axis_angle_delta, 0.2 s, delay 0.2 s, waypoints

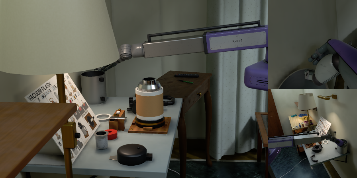R 929 367 170, 62 53 -58, 65 -76 0, 22, tips 15 29 122, 21 66 123, 4 66 123, -13 67 120, -28 69 108. Base. Camera -707 1891 694, 64 -71 -28, -75 -66 -4

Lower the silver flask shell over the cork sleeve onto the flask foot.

position: -0.1 0.1 0.0; rotation: -0.73 0.34 0.60 0.9; thumb: 0.0 0.0 0.0; index: 0.0 0.1 0.0; middle: 0.0 0.0 0.0; ring: 0.0 0.0 0.0; little: 0.0 0.0 0.0
base: 0.0 0.0 0.0
